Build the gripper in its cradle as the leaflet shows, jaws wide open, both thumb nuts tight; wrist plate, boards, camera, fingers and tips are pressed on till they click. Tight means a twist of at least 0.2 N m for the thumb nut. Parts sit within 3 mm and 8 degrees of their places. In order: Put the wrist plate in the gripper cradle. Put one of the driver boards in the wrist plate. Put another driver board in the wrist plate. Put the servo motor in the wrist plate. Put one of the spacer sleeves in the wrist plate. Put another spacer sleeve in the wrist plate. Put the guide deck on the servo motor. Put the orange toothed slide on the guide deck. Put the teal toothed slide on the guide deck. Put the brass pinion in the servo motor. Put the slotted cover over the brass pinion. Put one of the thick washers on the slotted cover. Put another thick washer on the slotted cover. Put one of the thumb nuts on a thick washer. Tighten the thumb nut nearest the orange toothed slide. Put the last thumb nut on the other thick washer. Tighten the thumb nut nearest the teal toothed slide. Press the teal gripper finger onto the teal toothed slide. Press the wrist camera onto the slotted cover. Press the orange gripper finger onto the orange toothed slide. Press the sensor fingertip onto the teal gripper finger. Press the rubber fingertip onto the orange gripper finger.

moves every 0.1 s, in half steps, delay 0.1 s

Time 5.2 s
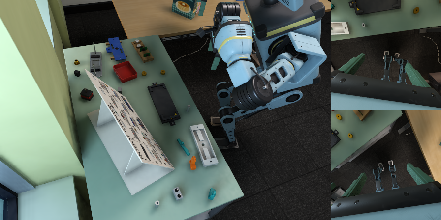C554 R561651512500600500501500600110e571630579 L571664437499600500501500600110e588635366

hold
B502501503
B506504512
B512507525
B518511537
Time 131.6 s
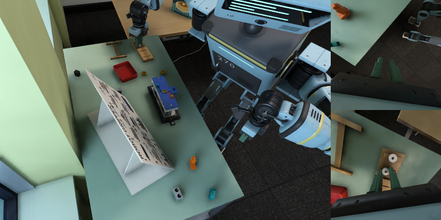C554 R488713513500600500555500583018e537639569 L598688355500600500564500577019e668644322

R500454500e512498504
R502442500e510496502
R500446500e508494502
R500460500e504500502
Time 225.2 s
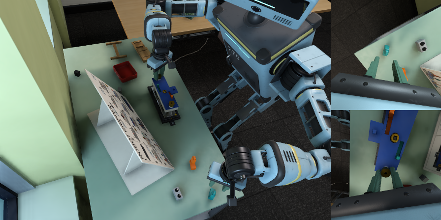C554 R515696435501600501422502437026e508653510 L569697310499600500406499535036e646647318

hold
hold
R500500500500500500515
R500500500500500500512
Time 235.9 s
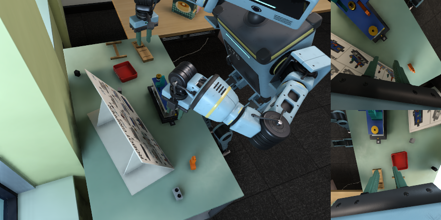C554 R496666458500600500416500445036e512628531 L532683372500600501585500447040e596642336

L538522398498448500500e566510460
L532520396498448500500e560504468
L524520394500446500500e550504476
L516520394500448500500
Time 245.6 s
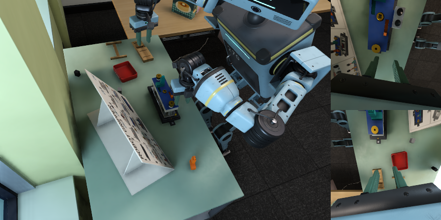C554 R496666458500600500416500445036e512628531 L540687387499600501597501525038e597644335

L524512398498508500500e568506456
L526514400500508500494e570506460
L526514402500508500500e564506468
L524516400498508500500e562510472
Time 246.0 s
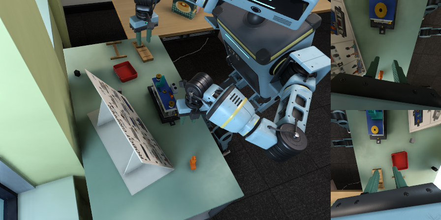C554 R496666458500600500416500445036e512628531 L545689365499600501598501519035e612646326

L524520400498508500500e560510476
L524522402500508500500e558506480
L524520404500508500500
L520522416498508500500
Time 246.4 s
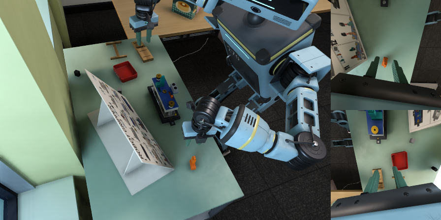C554 R496666458500600500416500445036e512628531 L550693346499600501599501514035e622647322

L514524438
L508518464498502500500
L504508486
hold
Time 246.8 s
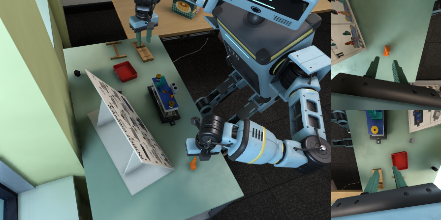C554 R496666458500600500416501445036e512628531 L552698335499600500599501511035e629649320

hold
L500518502500500498500
L500538502
L500550500
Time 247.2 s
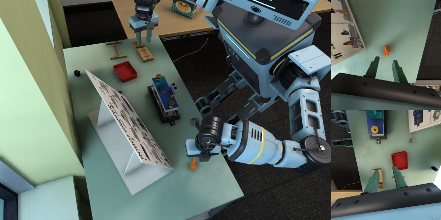C554 R496666458500600500416501445036e512628531 L552702335500600500599500511035e628651320

L500552500
L502554500
L502552500
L500540500
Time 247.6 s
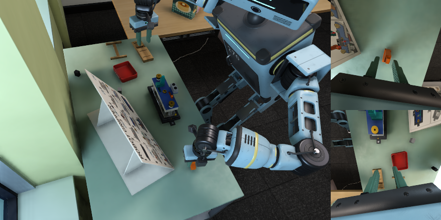C554 R496666458500600500416501445036e512628531 L552713335500600500599500511035e629655320

L500526502
L500512500
hold
hold
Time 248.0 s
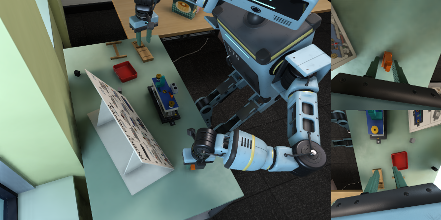C554 R496666458500600500416501445036e512628531 L552717335500600500599500511035e629657321

L500500500500500500473
hold
hold
hold
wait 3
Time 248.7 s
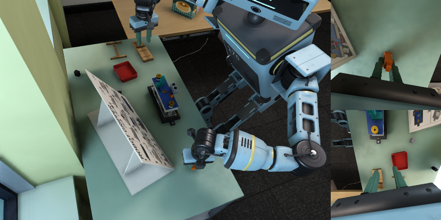C554 R496666458500600500416501445036e512628531 L552717335500600500599500511017e629657321

hold
L500498500
L500486500e502486498
L500470500
L498452500
L498442500
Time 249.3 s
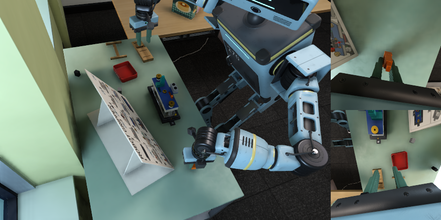C554 R496666458500600501416501445036e512628531 L552712335500600500599500511017e629654320

L500446500
L500458500
L500478500
hold
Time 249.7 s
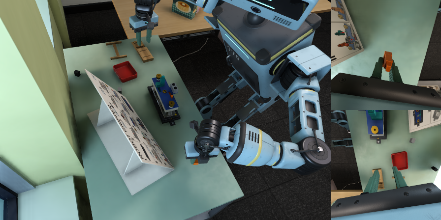C554 R496666458500600500416500445036e512628531 L552702335500600500599500511017e628651320

L500500500
hold
L500498504500498500500
L496490520500490500500
L490480542500476500500
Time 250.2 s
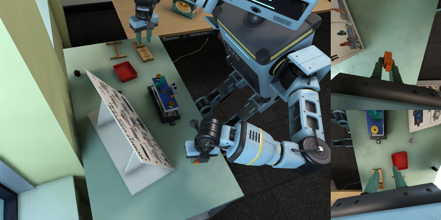C554 R496666458500600501416501445036e512628531 L552701336500600500599500512017e628651320

L482474570500458500500
L478470590500442500500e456486512
L474470598500430500500e444482518
L472470596502424500500e440484522
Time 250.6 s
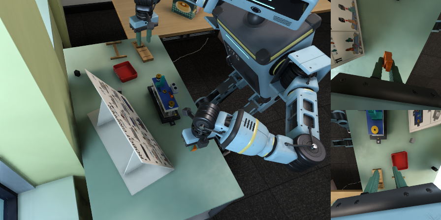C554 R496666458500600501416501445036e512628531 L549696349500600500592500540017e622649322

L470472592502422500500e434486528
L468474588500422498500e432486532
L466474588500422498500e432484536
L466478590502422500500e436486538
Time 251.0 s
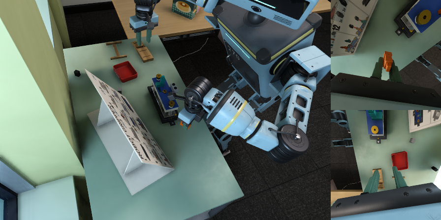C554 R496666458500600501416501445036e512628531 L542689372500600500549500587017e604645330

L464482594500422502500e430486548
L462490596500424500500e430488554
L462498600500428500500e430492560
L466506596502438500500e438494560
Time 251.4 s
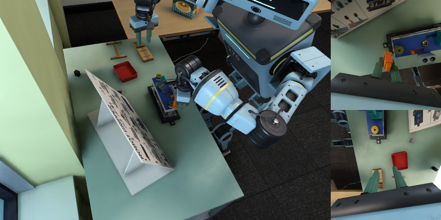C554 R496666458500600501416500445036e512628531 L535686390500600500501500600017e593642339

L476514576502456500500
L484516550500474502500
L492516524500488502500
hold
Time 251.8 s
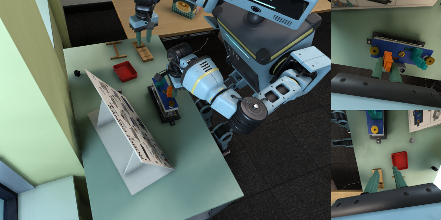C554 R496666458500600501416501445036e512628531 L530689407500600500466500594017e582643350

hold
hold
hold
L500508500
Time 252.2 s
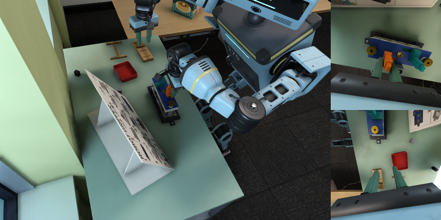C554 R496666458500600501416501445036e512628531 L530689407499600500466499594017e582643350

L500516500498500500500
L500518498
L500514500
L500514500
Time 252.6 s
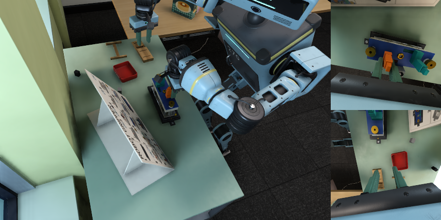C554 R496666458500600500416501445036e512628531 L530693407499600500466500594017e582644350

L502516500
L502518500
L500516500
L500512500
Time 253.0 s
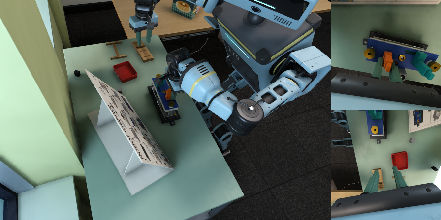C554 R496666458500600500416500445036e512628531 L530695407499600500466500594017e582646350

hold
hold
L500504500
L500498500
L502496500
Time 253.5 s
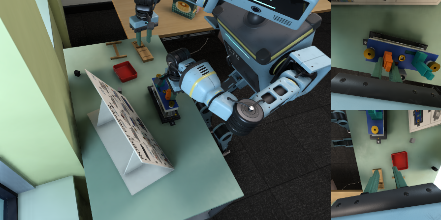C554 R496666458500600501416501445036e512628531 L530695407499600500466500594017e582646350

hold
hold
L500498500500500500514
L500498500500500500512
hold
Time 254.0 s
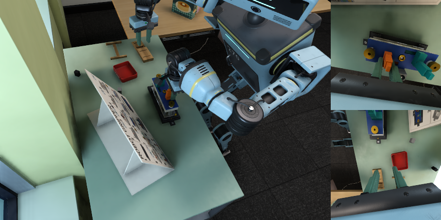C554 R496666458500600500416501445036e512628531 L530695407499600500466500594027e582646350

hold
R494504492500504500503 L500488500
R482508478500510500500 L500470500
R468524462500516500495 L500452500
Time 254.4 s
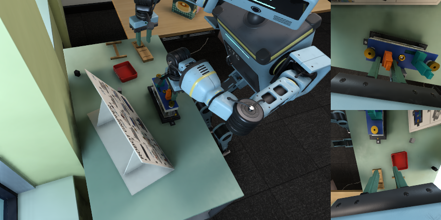C554 R496667458500600500416500446039e512628530 L530694407499600500466500594029e582645350

R456548448500522502500 L500442500
R450568442500526502500 L500440498e500464504
R448578440500528500500 L500442496e502462504
R448580440498528500500 L504456480500496500500
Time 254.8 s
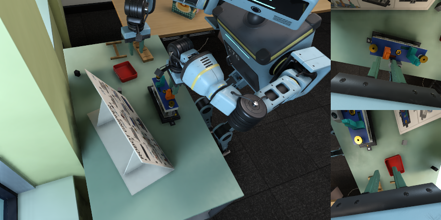C554 R487676448500600501409500460034e509632520 L530682407499600500466500594029e582639350

R450578440498526502500 L510478456500490500500
R452586442500526502500 L516506432500484498500
R452584444500524502500 L520522416500480498500
R460576454500520502500 L522532412500480498500
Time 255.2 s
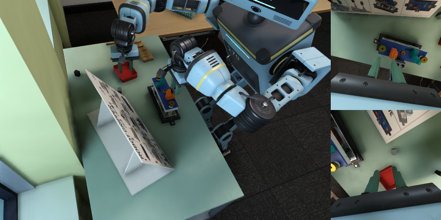C554 R475696434501600501402501481034e509642500 L532678396499600500458500591029e589638342

R472560468498514502500 L520540416502482500500
R484538482498508502500 L516542432500484500500e546518462
R492516492 L512538456500490500500
R498504498 L506526476500494500500
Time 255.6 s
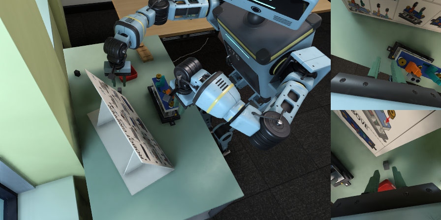C554 R470707428500600501401500490034e511647492 L536686380500600500446500584029e599642334

L502512490
hold
hold
R500514500500502500500
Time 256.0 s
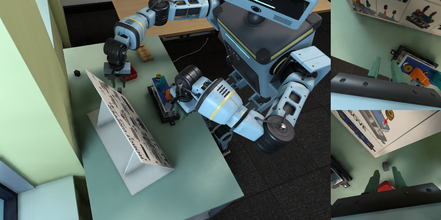C554 R470707428500600500401500490034e511647492 L536688377500600500445499583029e600643333

R500528500
R500538500500502500500
R498536500
R500532500
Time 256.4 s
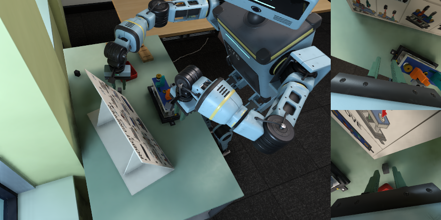C554 R470713428500600500400500491034e511651492 L536688378500600500445499583029e600643333

R500520500
R500510500
hold
R500500500
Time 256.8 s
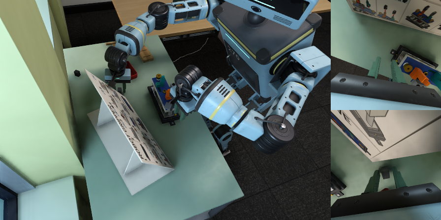C554 R470717428500600500400500491034e511652492 L536688378500600500445499583029e600643333

R500500500500500500474
hold
hold
hold
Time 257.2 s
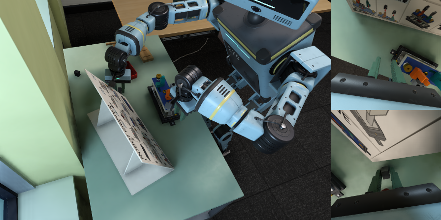C554 R470717428500600500400500491016e511652492 L536688378500600500445499583029e600643333

R500498500
R500486500
R500470500
R500452500
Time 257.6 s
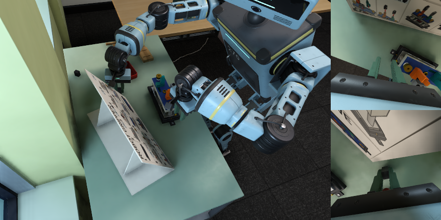C554 R470716428500600500400500491016e511652492 L536688378500600500445499583029e600643333

R500442500
R502446500
R502458500
R500476500
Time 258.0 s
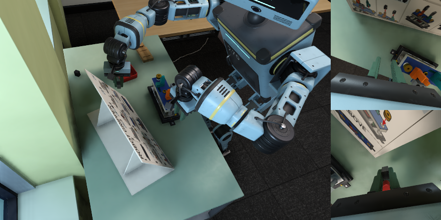C554 R470704428500600500400500491016e511645493 L536688378500600500445499583029e600643333

hold
hold
hold
R512486498500486500500
